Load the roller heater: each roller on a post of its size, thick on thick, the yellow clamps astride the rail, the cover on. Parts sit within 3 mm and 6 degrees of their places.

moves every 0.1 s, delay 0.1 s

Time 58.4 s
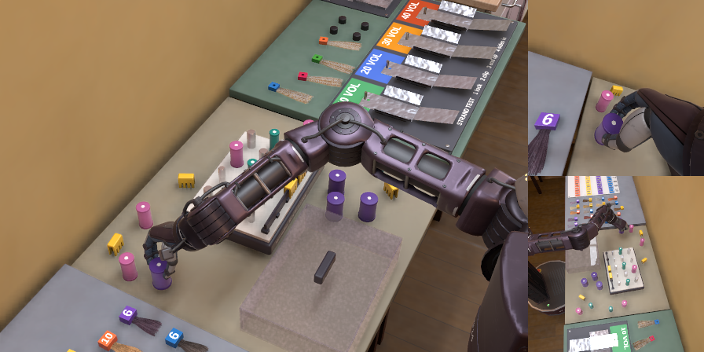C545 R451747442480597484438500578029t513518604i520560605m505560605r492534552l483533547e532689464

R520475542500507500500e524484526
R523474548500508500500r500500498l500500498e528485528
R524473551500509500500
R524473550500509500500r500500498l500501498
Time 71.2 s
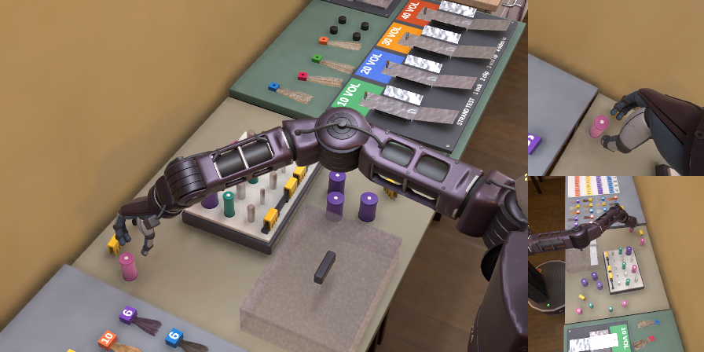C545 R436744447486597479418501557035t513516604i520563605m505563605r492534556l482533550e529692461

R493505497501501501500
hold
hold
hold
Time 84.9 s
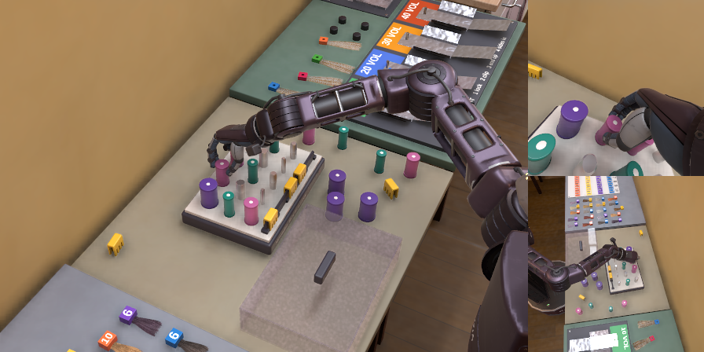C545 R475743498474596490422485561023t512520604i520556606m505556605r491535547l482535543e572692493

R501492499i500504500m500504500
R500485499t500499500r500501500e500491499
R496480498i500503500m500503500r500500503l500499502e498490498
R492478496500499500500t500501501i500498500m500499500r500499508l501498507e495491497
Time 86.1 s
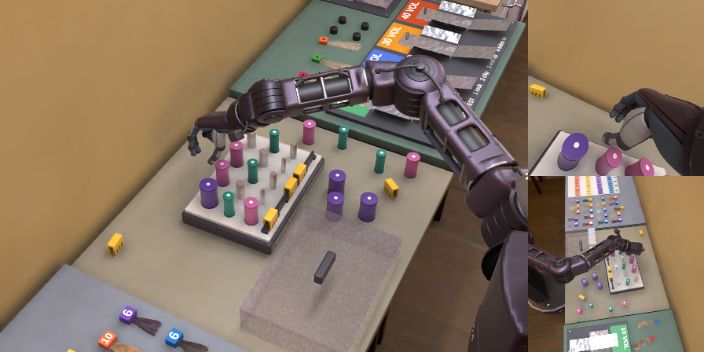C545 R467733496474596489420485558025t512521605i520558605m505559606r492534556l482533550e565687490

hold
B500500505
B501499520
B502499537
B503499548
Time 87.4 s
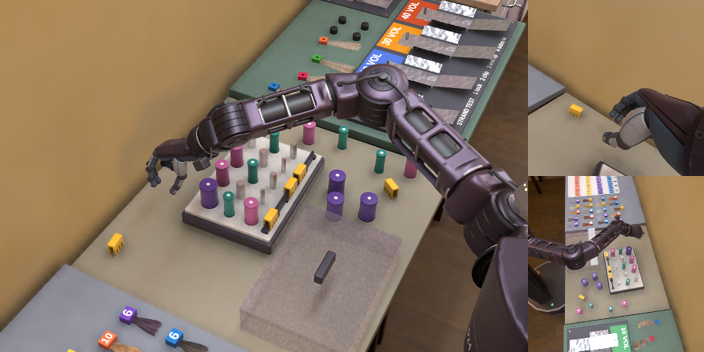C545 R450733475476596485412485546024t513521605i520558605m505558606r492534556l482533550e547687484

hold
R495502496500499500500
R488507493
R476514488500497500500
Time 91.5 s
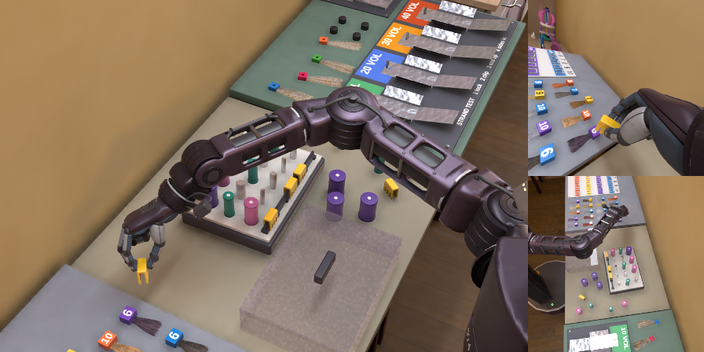C545 R447731426492592461402485485011t513528605i520552605m505551605r492534548l482534544e534691474

R510497482498492499500
R506499490
hold
hold
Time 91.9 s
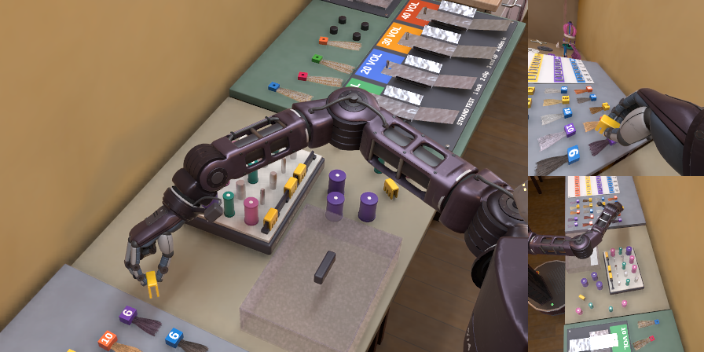C545 R451729419497591458404485474011t513528605i520552605m505551605r492534548l482534544e534692474

hold
hold
B500500494
B500500484
B500500471
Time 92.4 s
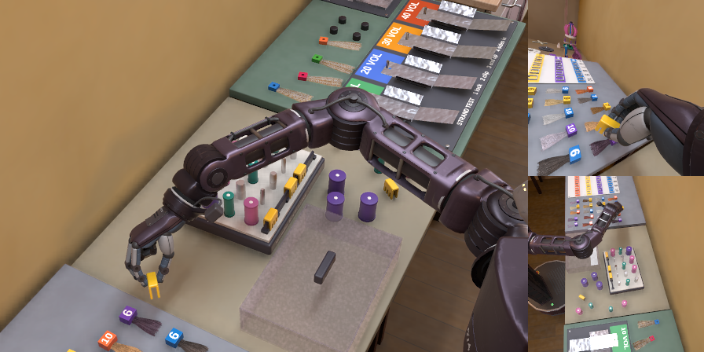C545 R452729420497590457404485475011t513528605i520552605m505551605r492534548l482534544e536692475

B500499459
B500499448
B500499439
B500499433
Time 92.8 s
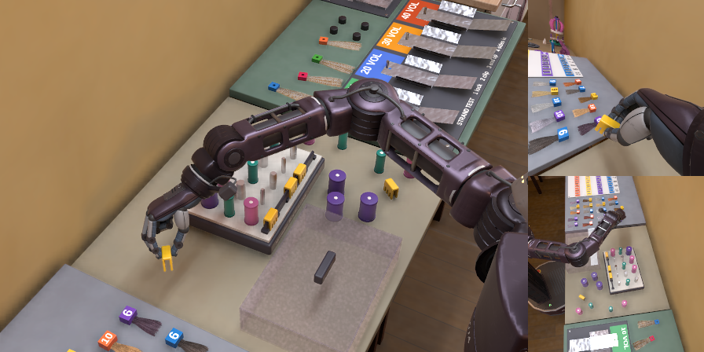C545 R458729439492590458402485488011t513528605i520552605m505551605r492534548l482534544e550692484

B500499426
B500499422
B500499419
B500498419
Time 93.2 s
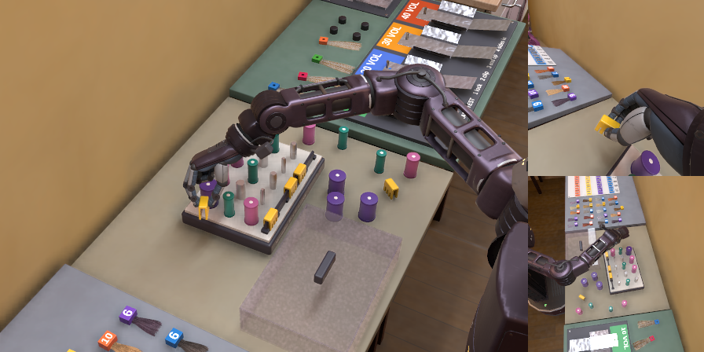C545 R475729470483590461402485509011t513528605i520552605m505551605r492534548l482534544e575692494

B499498421
Rt500514495m500493497r500501499l500501499 B499499424
B500499429
B500499437
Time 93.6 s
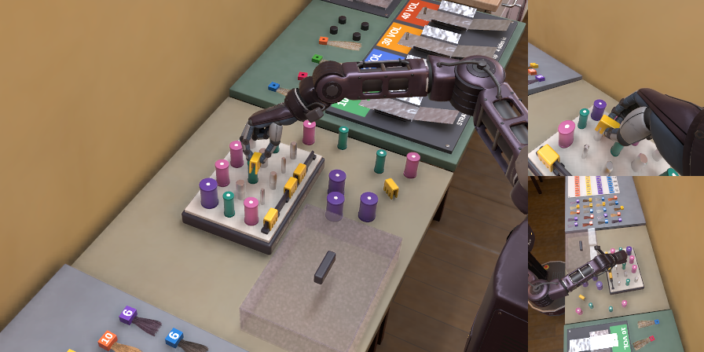C545 R497729494475590465405485529011t513528605i520552605m505551605r492534548l482534543e596692497

B500499446
B500500455
B500500466
B500500478
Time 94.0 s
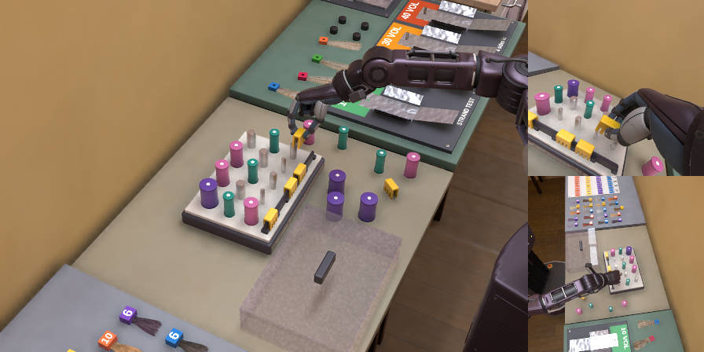C545 R517729510470590470411485544011t512528604i520552605m505551605r492535547l482535543e616692497

B500499491
hold
hold
hold
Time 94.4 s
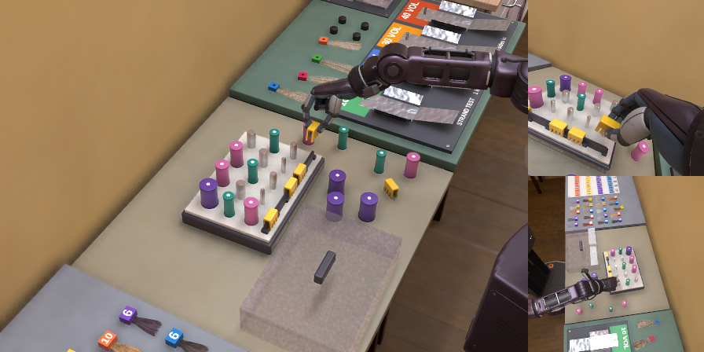C545 R522729514469590471413485547011t512528604i520552605m505551605r492535547l482535543e620692497

hold
R499505498
R497512497500499500500
R496520497499498500500
R496522497
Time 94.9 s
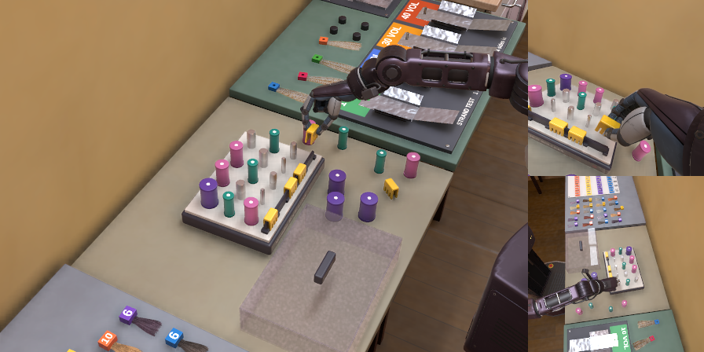C545 R522732513469590470413485547011t512528604i520552605m505551605r492535547l482535543e619694497

R498519497
R499513498
R500506498
hold
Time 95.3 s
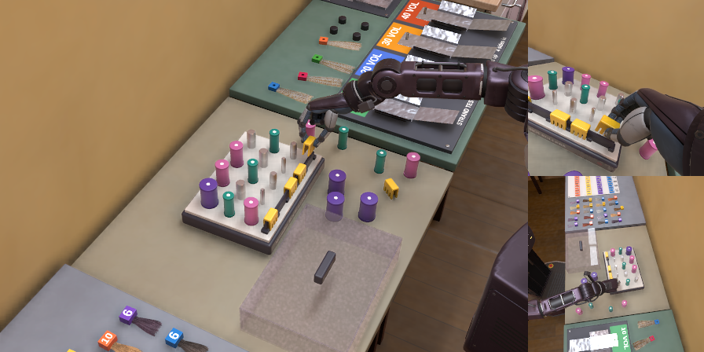C545 R521739513469590469412486546011t512528604i520552605m505551605r492535547l482535543e619697497

hold
R500499499
hold
R500502499500500499500
R500507499
R500513499
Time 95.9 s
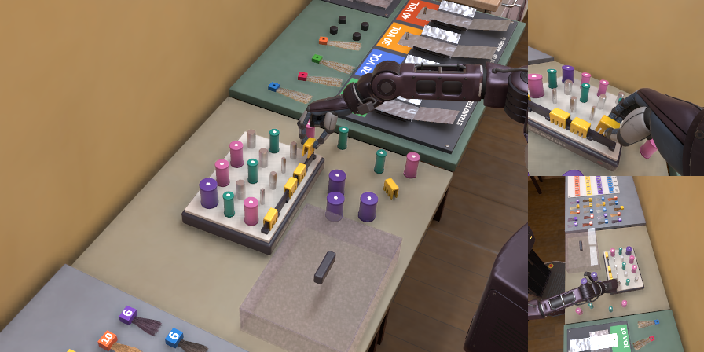C545 R521739513470590469412486546011t512528604i520552605m505551605r492535547l482535543e619697497

R500517499
R500516499
R500510500
R500504499502500499500
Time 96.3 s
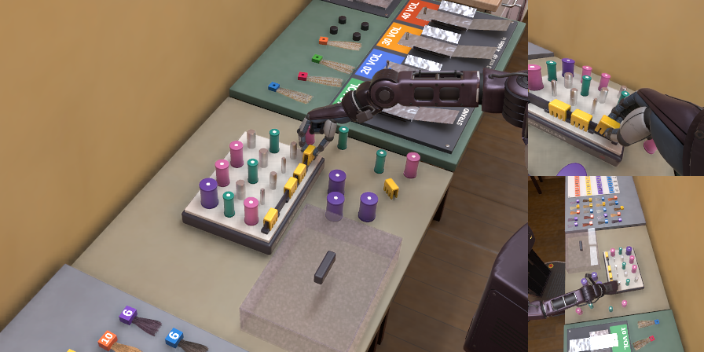C545 R521746513470590469412487546011t512528604i520552605m505551605r492535547l482535543e618701497

R500501497506500497500
R499501495509500496500e495486500
R498500495510500495500
R498500496508500496500
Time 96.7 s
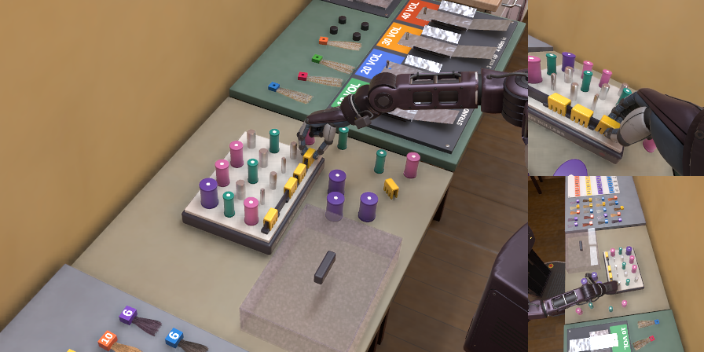C545 R521747513473593475412486545011t512528604i520552605m505551605r492535547l482535543e617698497

hold
hold
hold
R500500498t501510497i499494498m500495498r499501500
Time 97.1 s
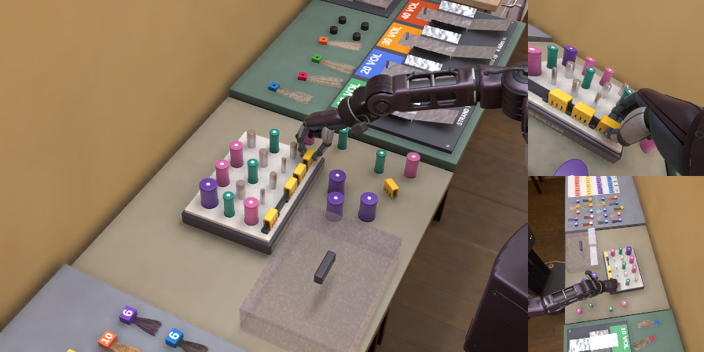C545 R521747512476595481411486544011t512528604i520552605m505551605r492535547l482535543e616695497

R499501498501500500500t500504499i500498499m500498499r500501500
R499500498t500499500i500501500m500501500r500499500
R500497498t500497500i500504500m500503500r500499500
R501490498t500497500i500504500m500504500
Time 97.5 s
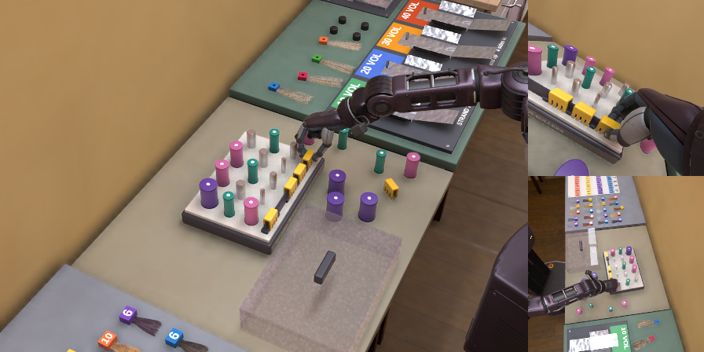C545 R520747512476595482411486544014t512526605i520553605m505552606r492535547l482535543e616695497

R503484499501499499500
R512481501502497497500i500501500
R525484502504493495500t500494500i500504500m500505500r500500502l500499502
R541491504506489493500i500504500r500499505l500499504
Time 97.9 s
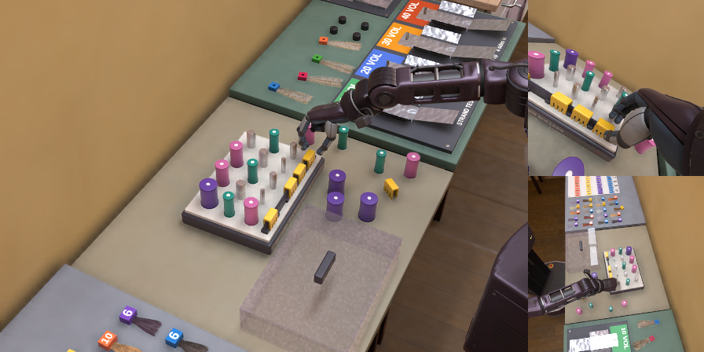C545 R523742513479596483410487542020t512524605i520556605m505556606r492535547l482535543e617693497

R552498505508486492500r500499504
R558504506509485491500e542500496
R558506505510485491500r500500502l501499503e541500494
R552508504509486492500
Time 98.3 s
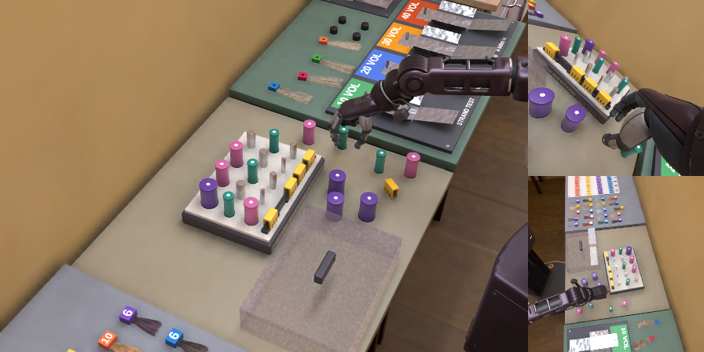C545 R543742515491599491403494524029t512518605i520560605m505560606r492534552l482534547e631693496

R542509503508489493500r500500502
R528509502505493495500r500500502l500500501
R516508501503496497500l500500501
R507505500r500500502
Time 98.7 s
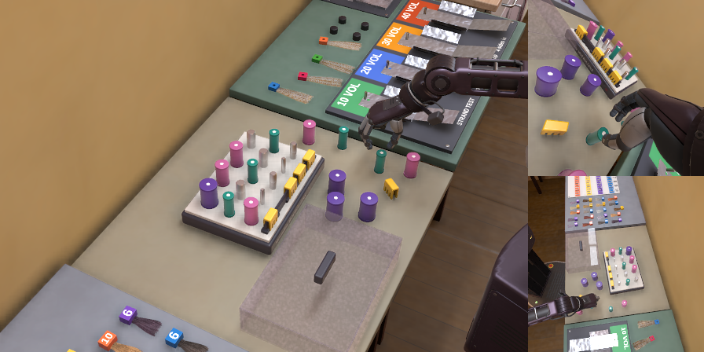C545 R558745517499600500401499511029t512518605i520560605m505560606r492534555l482533549e644694494

Rr500500501
hold
hold
R499505499
R499511499
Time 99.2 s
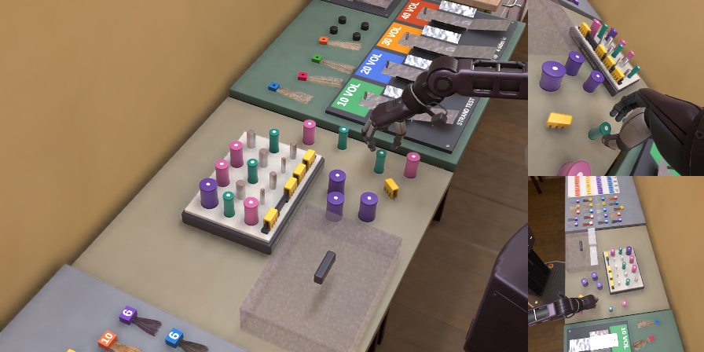C545 R559746517500600500401500510029t512518605i520560605m505560606r492534555l482533550e644694494

R499516499
R500516499t501506500i500495500m500494500
R500512499
R500506499t500506500i500495500m500494500
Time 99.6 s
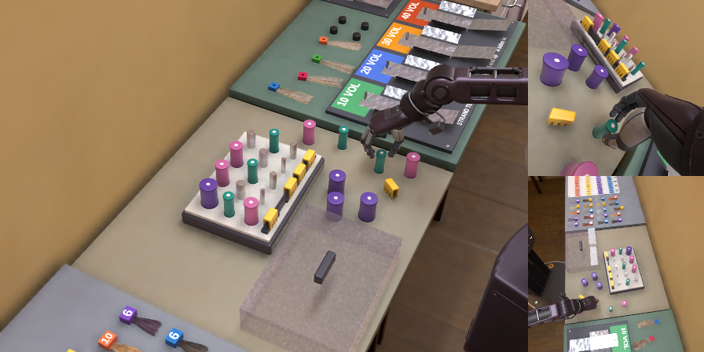C545 R559752517500600500401500510024t512521605i520558605m505557606r492534555l482533550e643696494

Rt500505500i500495500m500494500
Rt500499500i500495500m500499500
Rt500501499i500499500m500498499
Rt500508498i499499499m500497498
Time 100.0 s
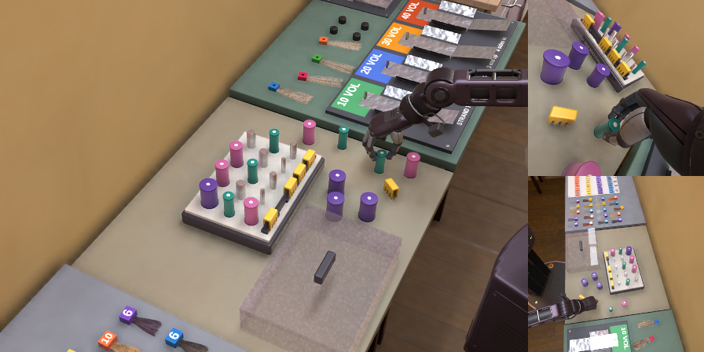C545 R559753517500600500401500510018t513522605i520553606m505553606r492534555l482533550e643697494

R500500499t501514497i499497499m500495498r500500498l500500498
R500496499t501511498i499497499l501500498
R499489499t501510497i500496499m500494498r500500497
R493482497500499500500i500495498l501500498
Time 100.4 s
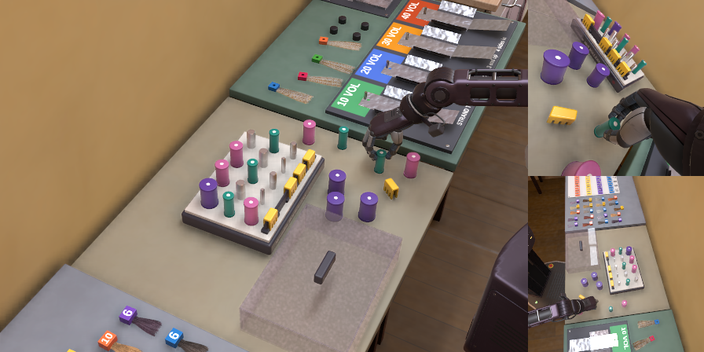C545 R559752518500600500401500510016t513525605i520554605m506553606r492534554l482533548e643697494

R483477495500497500500r500500498
R470475492500496500500r500500498l500500498e477488505
R459474490500494500500e466485506
R452474488500493500500r500500498l500500498
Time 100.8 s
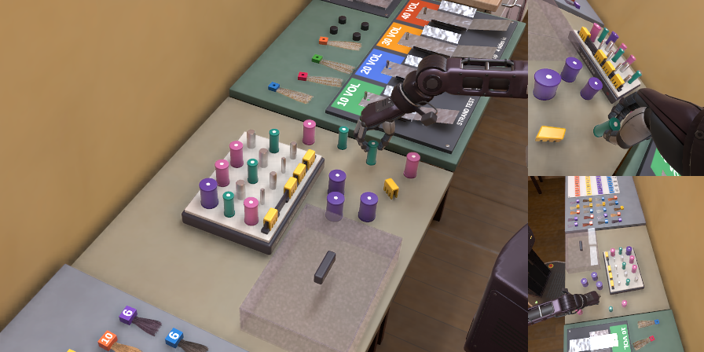C545 R550742515500600500400500505016t513524604i520553605m506553606r492533551l483533546e635692496

R449476487500493500500
R447477487501493500500r500500498l500501498
R448479487501493500500
R448480487501492500500
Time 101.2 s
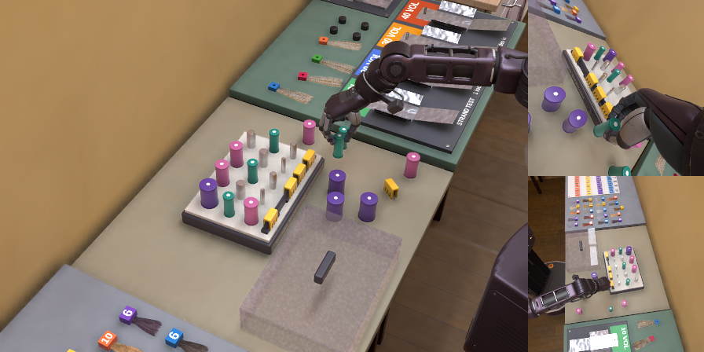C545 R532735512500600500400500497016t513524604i520553605m506553606r492533549l482533544e622689497

R448482487500492500500r500501499l500501499e447494491
R452485488500493500500e450495488
R459488489500494501500t501512497m499493497e455497488
R470493492500496501500t501513496i499495499r499501499l500501500
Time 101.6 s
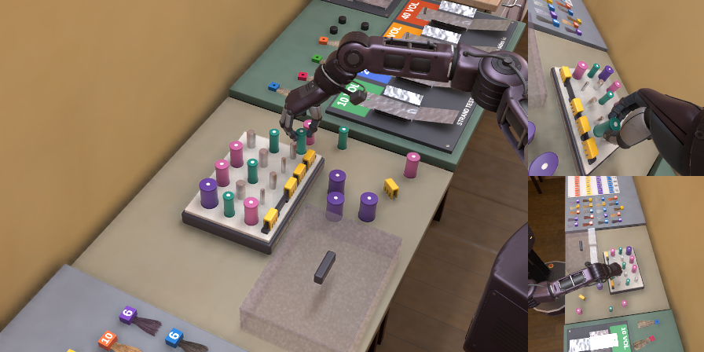C545 R513729507501600500401501487016t513524604i520553605m506553606r492534548l482534543e601687494

R481498494t501514496m499492497
R490501496501499500500
Ri498494498r500501499
hold
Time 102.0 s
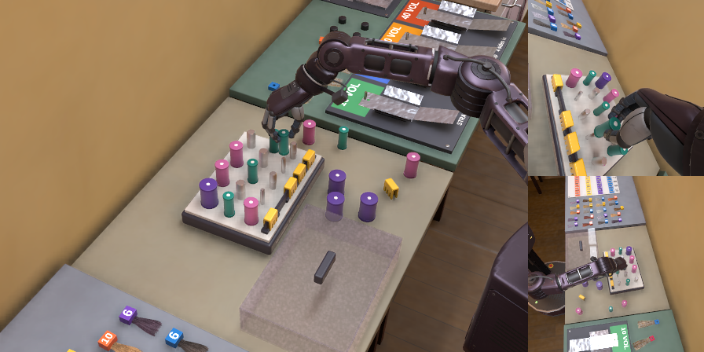C545 R506728505500600500401500484015t513525604i520553605m505553605r491535547l482535543e592687490

hold
R501505500500500502500
R502511500
R502514500500500502500
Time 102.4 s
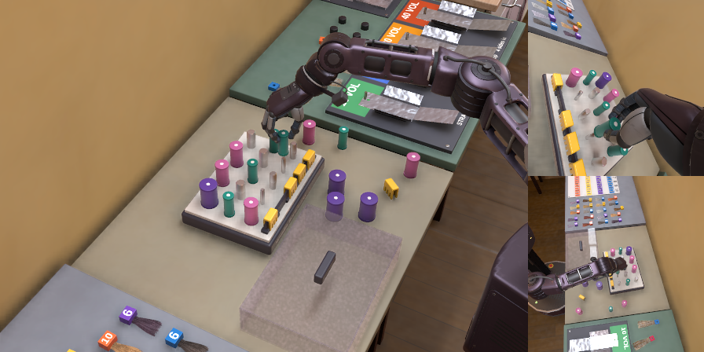C545 R506729506499600500401499484015t513525604i519553605m505553605r492536547l482535543e592688490

R501514499
R500518498
R500522498
R500523499
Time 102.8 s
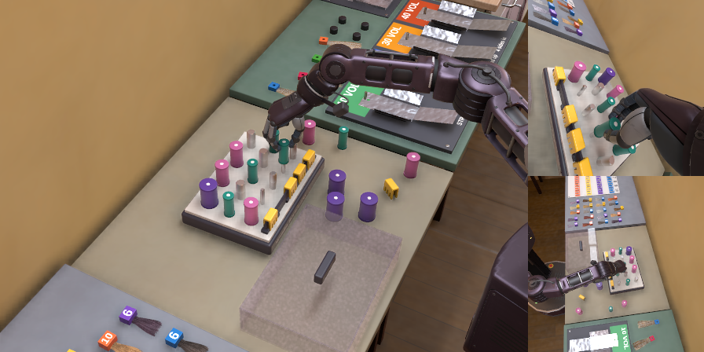C545 R507736506498600500401498484015t513525604i519553605m505553605r492536547l482535543e593691492

R500519499
R500512499
hold
hold
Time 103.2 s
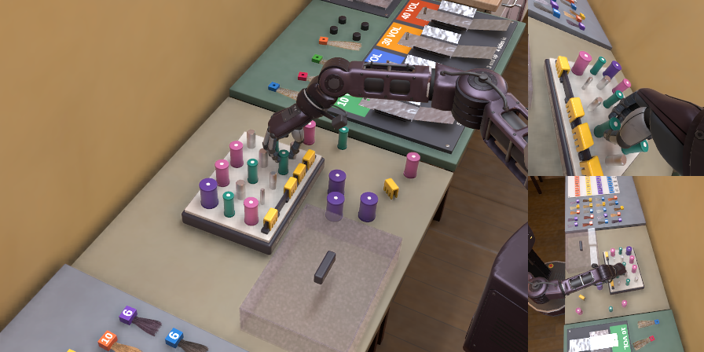C545 R507742506498600500401498484015t513525604i519553605m505553605r492536547l482535543e593695492

hold
R500500499t500507498i500497499m500496498
R500501499t500499500i500499500m500499500
R500500499t500498500i500502500m500502500
R500497499i500501500m500501500
R500491499t500498500i500503500m500503500
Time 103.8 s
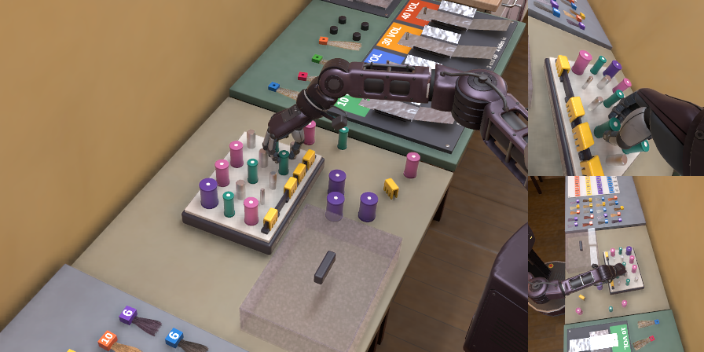C545 R507742506498600500401498484019t513523604i520554605m505554606r492536547l482535543e593696492

R501483499t500496500i500505500m500506500r500500501
R508478499500499500500t500493500i500508500m500509500r500498502l500500502e507486502
R518477501500498500500r500499505l500499503
R535485503500496500500r500499504l501497504
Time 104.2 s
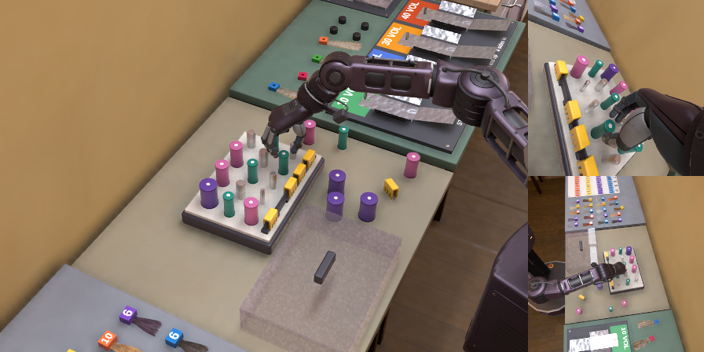C545 R508736506498600500401498483031t513518604i520561605m505562606r492534548l482535544e596691493

R548492505500495500500l501498504
R557500506500494499500r500500502l500500503
R559504506500493499500l500500502
R559508505500493499500r500500502e552506504
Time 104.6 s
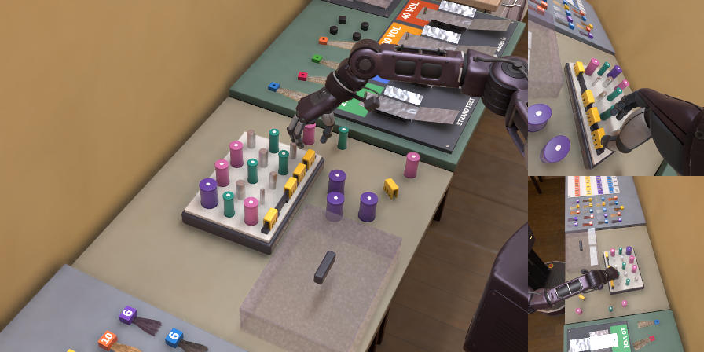C545 R524734508498600500403498478035t513516604i520563605m505564606r492534552l482533548e610691496

R559510505500493499500l500500501e552504500
R560511506500493499500r500500502
R560511506500493499500
R558512506500494499500
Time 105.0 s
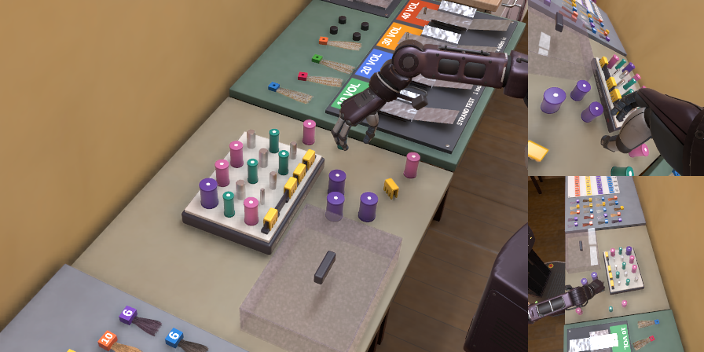C545 R546737511499600500405499469035t513515604i520563605m505564606r492534554l482533549e630693497

R557513506500494499500
R550513505500495499500
R541513504500495499500
R527511502
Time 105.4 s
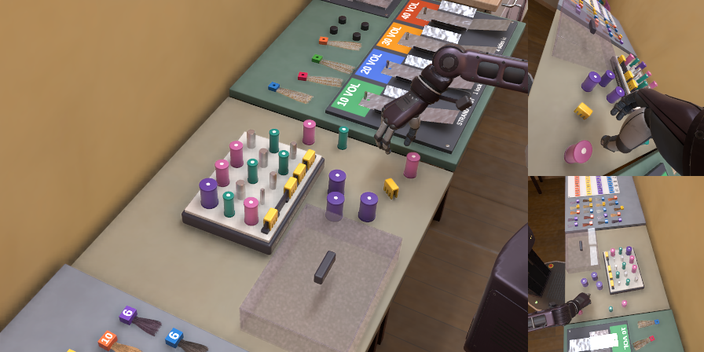C545 R568742513499600500408499462035t513515604i520563605m505564606r492534555l482533550e646697493

R516509501500498499500
R507505500
hold
hold
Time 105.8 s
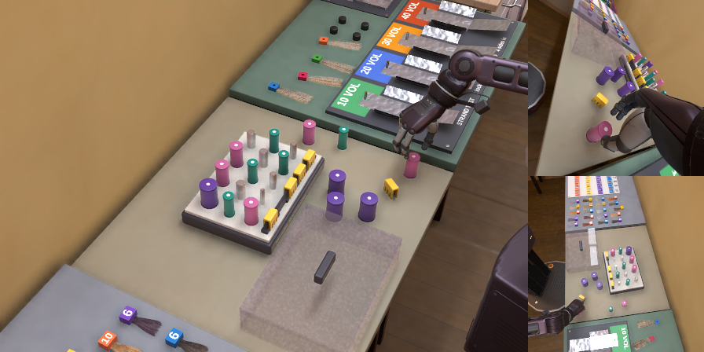C545 R576746514500600501409500459035t513515604i520563605m505564606r492534555l482533550e652699491

hold
R499505499
R499510499
R499515499
R500516499t500505500i500496500m501494499
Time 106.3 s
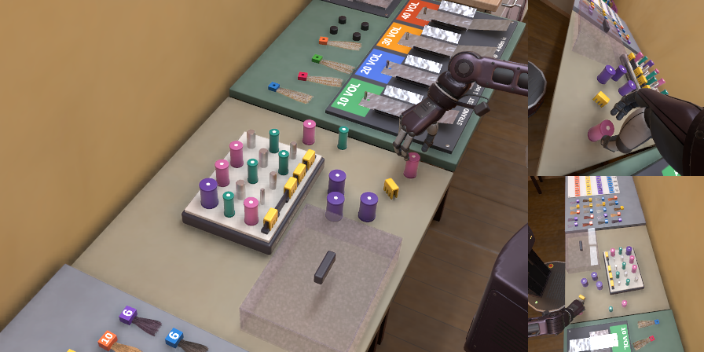C545 R576748514500600501409500459035t513515604i520563605m505564606r492534555l482533550e651699491

R500512499
R500507499i500496500m500495500
Rt500504500i500496500m500495500
Rt500504500i500496500
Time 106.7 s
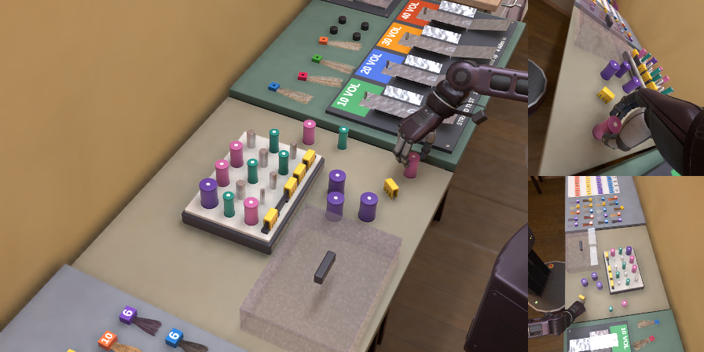C545 R576753514500600501409500459026t513520604i520559605m506558605r492534555l482533550e651701491

Rt500499500i500496500m500501500
Ri500495500m500501500
Rt500506499i500499500m500497499
R499496499t501511498i500499499m500495499r500500498l501500498
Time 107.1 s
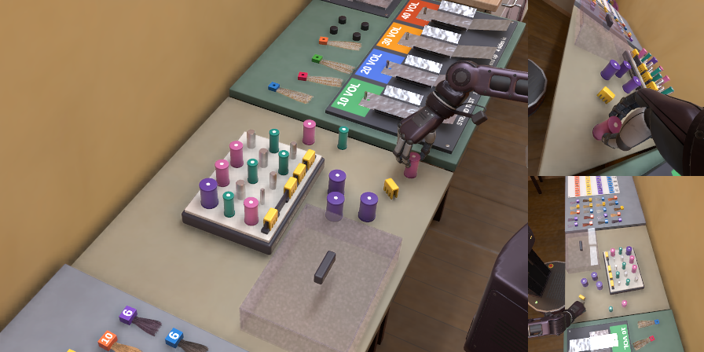C545 R576753514500600501409500459025t513519605i520555605m505558605r492534555l482533550e651701491

R498489499t501509498
R490481496t501508498i499497499r500500498
R477477492t500508498i499496499m499494498r500500498l500500498
R462476489t500509498i499495499r500500498
